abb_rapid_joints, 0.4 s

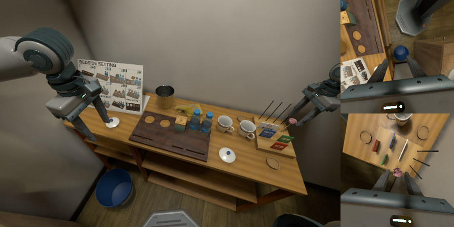R joints 97 79 -106 82 -85 81 -82, 521 -661 135, 0 4 -100, 99 -11 -1, 54. L joints 96 50 -79 136 104 -98 156, 421 216 278, 0 0 -100, -93 36 0, 68. Torso joints 729. Base. Camera 134 -7 653, 67 -5 -74, -7 -100 0
T_ROB_R: MoveAbsJ [96.7,78.8,-106.1,81.9,-85.1,80.7,-81.6], vmax, fine, tool0;
T_ROB_R: g_MoveTo 53.6;
T_ROB_L: MoveAbsJ [95.8,50.0,-78.6,135.6,104.0,-98.2,155.8], vmax, fine, tool0;
T_ROB_L: g_MoveTo 67.7;
Set_torso [729.3];
Set_base [0.0,0.0,0.0];

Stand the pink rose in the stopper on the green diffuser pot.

T_ROB_R: MoveAbsJ [94.5,78.5,-106.5,81.4,-84.5,77.9,-81.9], vmax, fine, tool0;
Set_base [-0.1,0.1,0.0];
